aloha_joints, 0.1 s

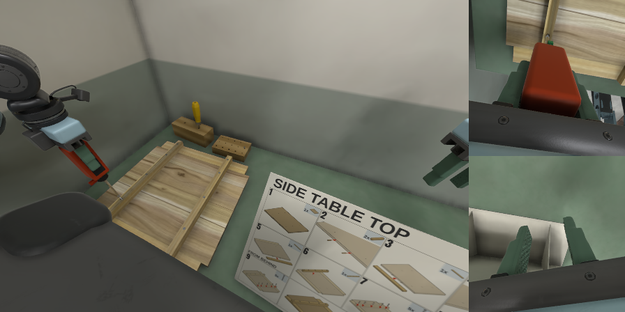R joints 135 43 -96 91 -77 96 -152, 540 -250 265, 1 0 -100, 34 -94 0, 40. L joints 140 104 -94 127 97 -109 25, 292 487 222, -1 0 -100, 0 -100 0, 42. Torso joints 410. Base. Head 25 45. Camera 186 35 529, 64 30 -71, 42 -91 0
[2.442, 1.811, -1.646, 2.222, 1.698, -1.895, 0.434, 0.38, 2.349, 0.754, -1.675, 1.595, -1.342, 1.672, -2.647, 0.37, 0.410, 0.000, 0.000, 0.000, 0.438, 0.784]

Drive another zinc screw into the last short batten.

[2.423, 1.824, -1.661, 2.233, 1.679, -1.865, 0.429, 0.29, 2.349, 0.755, -1.675, 1.595, -1.343, 1.672, -2.648, 0.37, 0.410, 0.000, 0.000, 0.000, 0.436, 0.785]
